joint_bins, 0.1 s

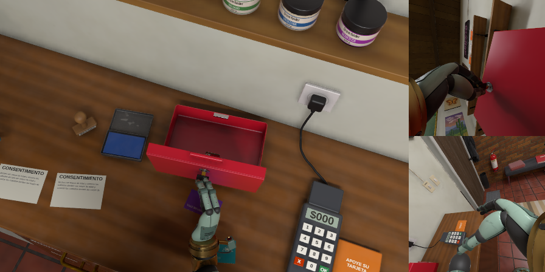R joints 157 30 80 135 90 59 1, 314 28 385, 34 84 -43, 81 -49 -32, 81, tips 13 -10 103, 18 89 104, 3 90 105. L joints 72 -10 -36 100 109 93 3, 251 451 188, -13 99 10, -22 7 -97, 0, tips 13 -33 104, 19 -46 105, 3 -44 103. Torso joints 776. Camera 203 165 1000, 7 44 -90, 99 -12 2

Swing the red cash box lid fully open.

128 128 128 128 128 128 128 255 128 128 128 128 128 128 128 128 128 128 128 128 127 128 128 128 0 128 133 130 128 125 129 128 128 128 128
